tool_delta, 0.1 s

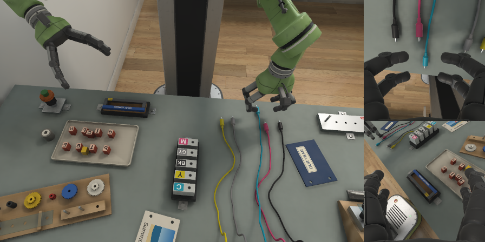R -268 453 480, 65 57 -50, -69 18 -70, 126, tips 18 -74 147, 18 74 147, -18 74 147, -18 -74 147. L 246 573 429, 0 100 -1, -100 0 -3, 45, tips 18 31 131, 18 -30 131, -18 -30 131, -18 30 131. Base. Camera 625, 0 84 55, 100 1 0

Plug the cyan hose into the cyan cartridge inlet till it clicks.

R500500500 L509509502500499506499t500500500i500500500m500500500r500500500 B500500500
